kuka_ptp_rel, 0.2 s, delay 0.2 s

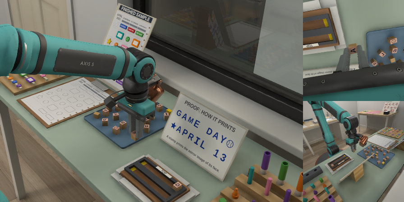R joints 14 -13 126 1 66 -2, 484 -107 828, 0 1 -100, 21 98 1, 19. Camera -314 -647 1536, 72 44 -53, 53 -85 2

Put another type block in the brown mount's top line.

PTP_REL {A1 5.46, A2 -0.06, A3 0.12, A4 0.47, A5 -0.06, A6 -23.57}
GRIP(0.0)
